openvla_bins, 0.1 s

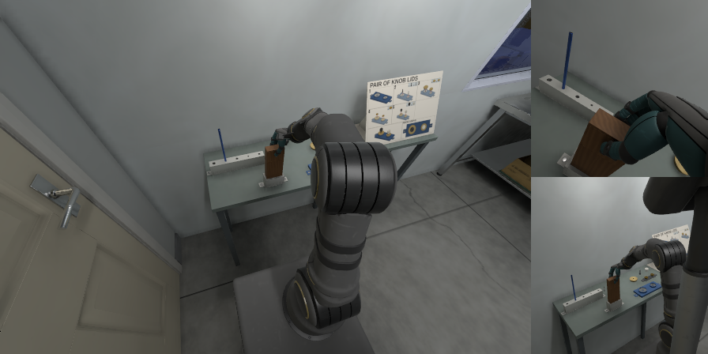R 34 -97 719, -32 67 67, -25 -74 62, 21, tips 13 19 105, 19 53 105, 3 53 105. Camera 1450, 0 -64 -76

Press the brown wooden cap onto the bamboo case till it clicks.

128 128 128 128 128 128 73 128 128 128 128 129 128 128 129 128
